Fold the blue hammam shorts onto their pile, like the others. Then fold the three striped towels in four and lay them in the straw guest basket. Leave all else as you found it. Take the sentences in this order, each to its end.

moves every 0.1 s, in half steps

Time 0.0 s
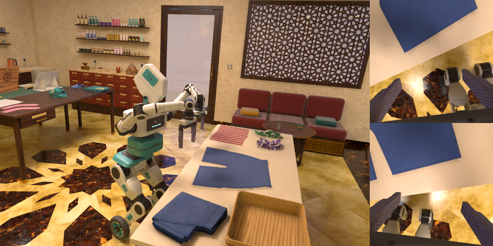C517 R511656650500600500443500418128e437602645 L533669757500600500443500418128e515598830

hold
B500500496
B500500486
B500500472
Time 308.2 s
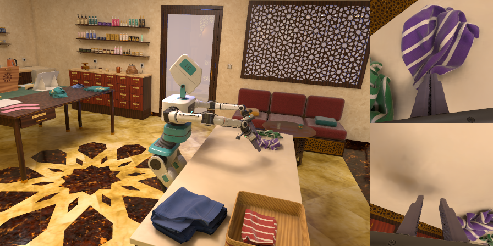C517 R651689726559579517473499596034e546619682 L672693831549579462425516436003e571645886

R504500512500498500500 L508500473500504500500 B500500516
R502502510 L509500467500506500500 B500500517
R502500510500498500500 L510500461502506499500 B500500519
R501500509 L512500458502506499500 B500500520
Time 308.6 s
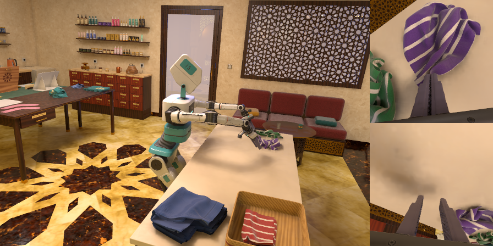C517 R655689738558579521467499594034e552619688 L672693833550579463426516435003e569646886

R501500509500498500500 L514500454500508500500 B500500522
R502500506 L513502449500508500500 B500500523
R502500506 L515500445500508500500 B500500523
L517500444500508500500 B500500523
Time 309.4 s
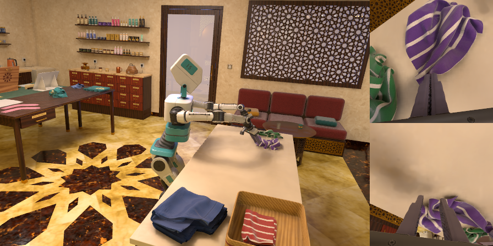C517 R659689764554579529454499589034e565620699 L671693836550579464427516433003e566647882

R500500497 L517500444500510500500 B500500521
R501500494 L517500444499508498500 B500500519
R500500493 L516498447500508497500 B500500518
R500500493 L514500451502508499500 B500500517
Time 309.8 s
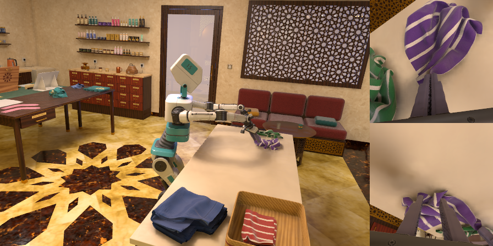C517 R660689773552579532448499586034e569620704 L671693835550579463426516434003e565647878

R500500493500502500500 L512500455500506500500e521490468 B500500515
R499500491 L512500458500506500500e518488470 B500500512
R499500488500502500500 L510498461500506500500 B500500510
R501500487 L509500467500504500500 B500500508
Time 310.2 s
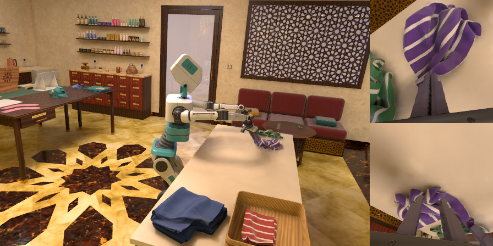C517 R660689778551579534446499584034e572619706 L672693833549579463426516435003e565645874

R501500487500502500500 L509500474500504500500 B500500506
R501500487 L507500478 B500500504
R500500486500502500500 L505500482500502500500
R498500487 L504500488500502500500
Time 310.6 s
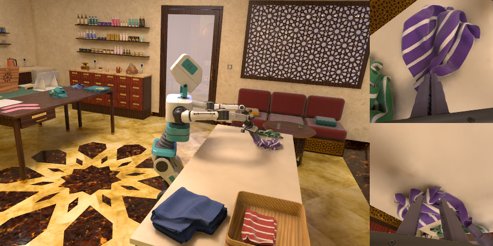C517 R661689778551579534446499584034e573619705 L672693831549579463425516435003e566644871

R499500488500502500500 L502500489500502500500
hold
hold
hold
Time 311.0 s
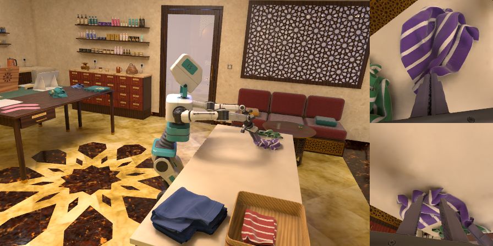C517 R660689776552579533447499585034e572619704 L673693829549579462425516436003e567644870

R500500500 L500500500
hold
R501502502500500500494
R504506509
R507510520500500497500
R511516526500502497500
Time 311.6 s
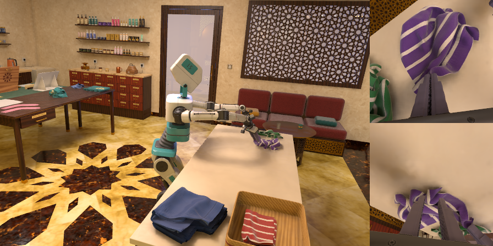C517 R661690778552578533447499585028e573619706 L673693829549579462425516436003e567644870

R515524528500502497500
R517526527502502496500
R516530523
R519530516
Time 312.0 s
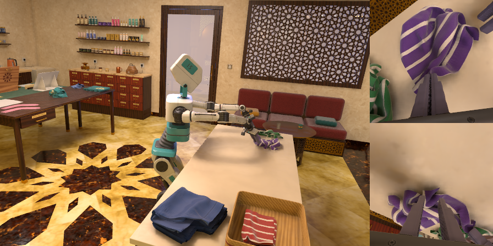C517 R665696784554577533448500585028e574624713 L673693829549579462425516436003e567644870

R518534512500500497500
R517536503
R513534498
R509526499
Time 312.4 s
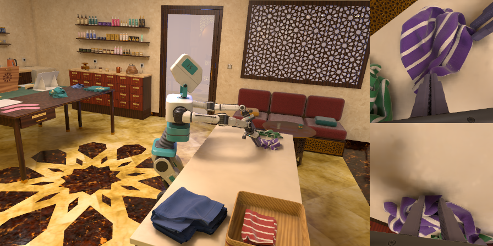C517 R668704785555577533448500585028e575631717 L673693829549579462425516436003e567644870

R504516499
R502506499
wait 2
R499508498498500501497
R499508498498500501508
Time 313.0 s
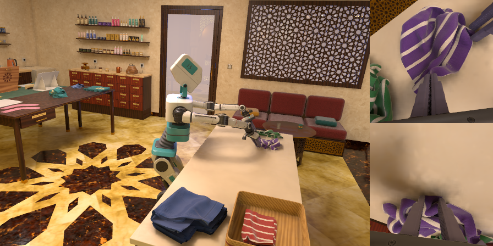C517 R669705785555576534448500585028e575632718 L673693829549579462425516436003e567644870

hold
hold
R499506498498500501497
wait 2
R499506498500500500496
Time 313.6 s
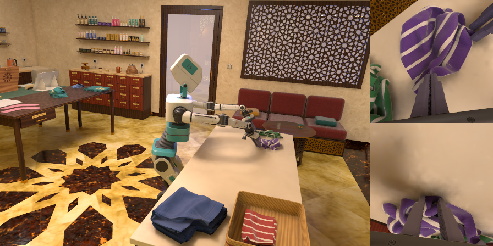C517 R669705785555576534448500585023e575632718 L673693829549579462425516436003e567644870

R499508498500500500508
R500506497498500501497
hold
hold
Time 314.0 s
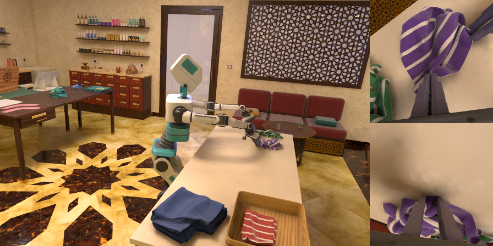C517 R669705785555576534448500585024e575632718 L673693829549579462425516436003e567644870

hold
hold
R499506498498502501497
hold
